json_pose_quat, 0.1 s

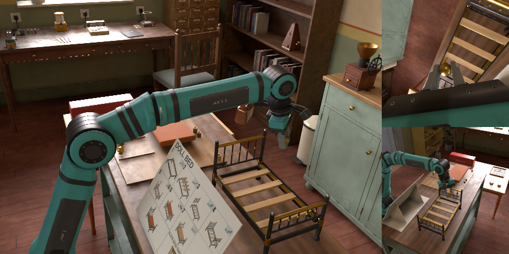R 838 -202 272, 27 -5 -96, -86 -47 -21, 26. Base. Camera 13 -867 889, 49 72 -49, 83 -55 3
{"arm": {"position": [0.838, -0.202, 0.272], "rotation": [0.047, -0.847, 0.513, -0.130], "gripper": 0.026}, "base": [0.000, 0.000, 0.000]}

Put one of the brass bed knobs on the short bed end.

{"arm": {"position": [0.841, -0.264, 0.272], "rotation": [0.023, -0.869, 0.484, -0.097], "gripper": 0.000}}
